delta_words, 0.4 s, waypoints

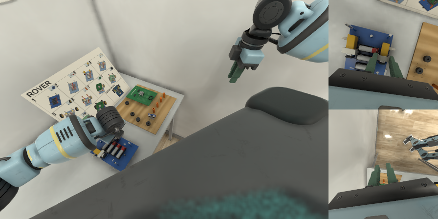R 260 305 375, 0 100 0, -10 0 -100, 19. L -242 554 248, -29 95 14, 45 0 90, 33. Base. Camera 1372, 0 81 59, 100 0 0

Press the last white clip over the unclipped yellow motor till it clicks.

R right 0 L down 4 tipaway 0 close 32 B500500500
